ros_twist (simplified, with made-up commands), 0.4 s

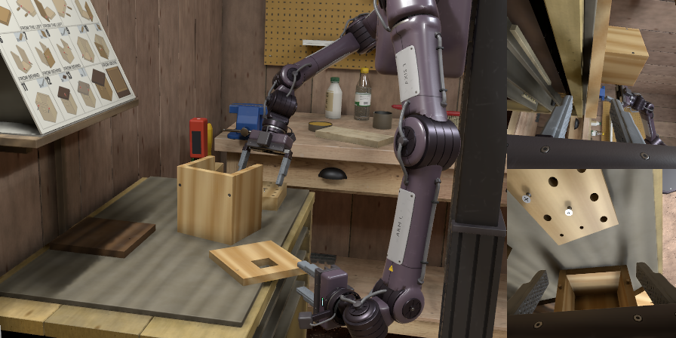R 429 -129 106, 15 48 -86, -96 29 -1, 110. L 232 279 18, 68 -74 0, 1 1 100, 46. Base. Camera 19 1569 595, 24 -94 -26, -97 -25 2

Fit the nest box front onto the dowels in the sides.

right_twist: {linear: {x: 0.000, y: 0.000, z: 0.000}, angular: {x: 0.00, y: 0.00, z: 0.00}}
right_gripper: {position: 0.110}
left_twist: {linear: {x: 0.034, y: -0.034, z: 0.003}, angular: {x: 0.01, y: -0.03, z: 0.00}}
left_gripper: {position: 0.046}
cmd_vel: {linear: {x: 0.000, y: 0.000}, angular: {z: 0.000}}
